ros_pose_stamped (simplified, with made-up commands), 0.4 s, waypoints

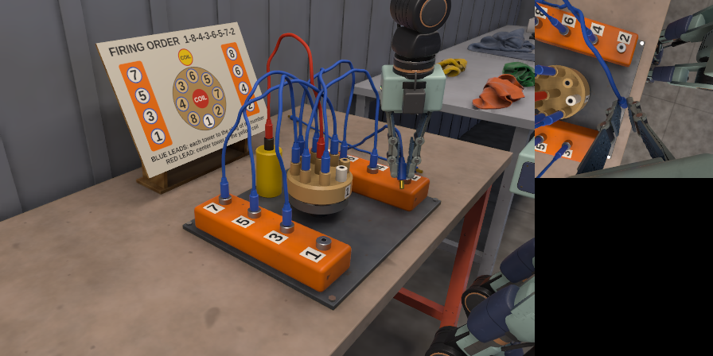R 261 280 963, 3 -14 -99, -86 -51 5, 16. Base. Camera -32 1007 1311, 58 -68 -45, -76 -65 0
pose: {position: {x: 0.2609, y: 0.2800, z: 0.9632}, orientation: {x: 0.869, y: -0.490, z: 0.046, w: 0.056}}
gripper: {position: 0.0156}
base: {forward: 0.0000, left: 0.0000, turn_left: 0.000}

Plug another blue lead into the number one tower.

pose: {position: {x: 0.2894, y: 0.3266, z: 0.9894}, orientation: {x: 0.881, y: -0.434, z: 0.167, w: 0.088}}
gripper: {position: 0.0000}
base: {forward: 0.0000, left: 0.0002, turn_left: 0.000}
